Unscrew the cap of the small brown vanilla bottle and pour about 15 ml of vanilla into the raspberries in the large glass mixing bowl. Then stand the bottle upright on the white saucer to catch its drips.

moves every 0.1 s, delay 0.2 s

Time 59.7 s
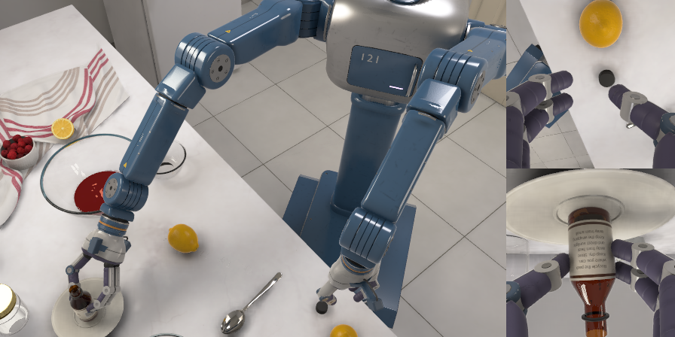C550 R414733358465557425590498456034t500475645i512525646m488527647e478653459 L546722355499600505406500467032t500525645i512476647m488476647e590635421

Rt500507498i500495499m500494499
Rt500499500i500501500m500501500
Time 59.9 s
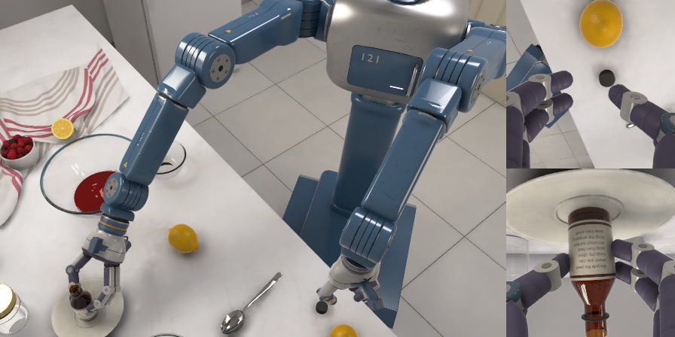C550 R414733358465557425590498456034t500475645i512525646m488527647e478653459 L546722355499600504406500467032t500525645i512476647m488476647e590635421

Rt500497500i500503500m500503500
Rt500496500i500505500m500505500
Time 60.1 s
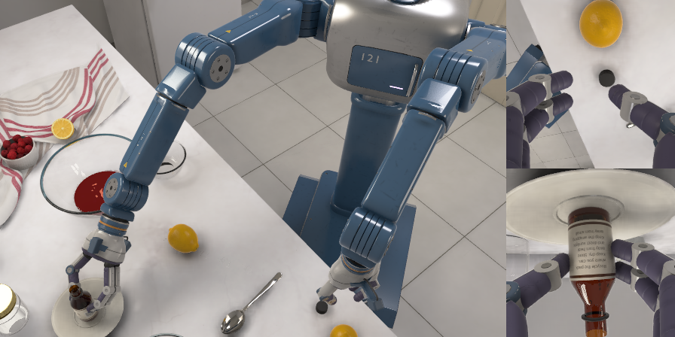C550 R414733358465557425590498456035t500474645i512526646m488527647e478653459 L546722355499600504406500467032t500525645i512476647m488476647e590635421

Rt500488500i500511500m500511499
Rt500490500i500509500m500508499
